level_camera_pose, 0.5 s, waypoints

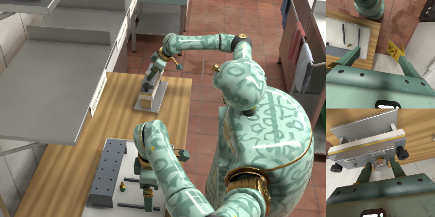R -40 1046 1436, -48 87 10, -21 0 -98, 52. L -18 869 646, 0 100 -1, -11 -1 -99, 110. Base. Camera 1221, 1 66 75, 100 -2 0
R490762609452587510479500402052 L495717412500600499489499401110 B500500500

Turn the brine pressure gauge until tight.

R489760609498600501479500402052
